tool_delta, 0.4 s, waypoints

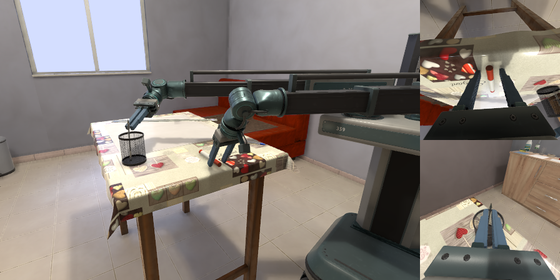R -264 198 724, -26 40 -88, -96 0 28, 7. L 23 308 683, -25 87 43, -86 0 -51, 44. Camera 325, 0 33 95, 100 1 0

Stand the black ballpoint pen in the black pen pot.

R500500500500500500537 L500500500500500500456
